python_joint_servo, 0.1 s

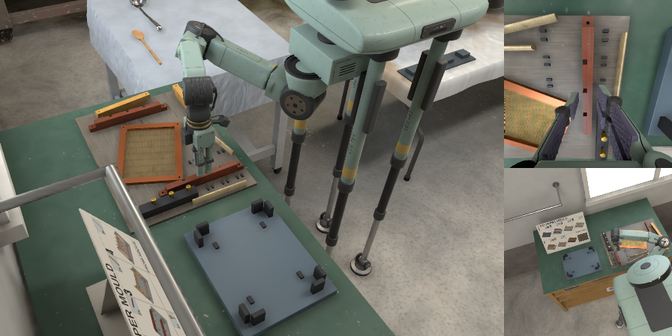R joints 60 103 -70 126 -68 99 -110, 583 37 80, 0 0 -100, 0 100 0, 31. Torso joints 571. Base. Camera 963 899 990, -38 -60 -70, -86 50 4
arm.servo_j([1.040, 1.790, -1.217, 2.194, -1.186, 1.720, -1.921])
arm.gripper.move(0.031)
torso.move(0.571)
base.move(0.000, 0.000, 0.000)

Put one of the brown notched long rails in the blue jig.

arm.servo_j([1.045, 1.768, -1.249, 2.219, -1.219, 1.701, -1.915])
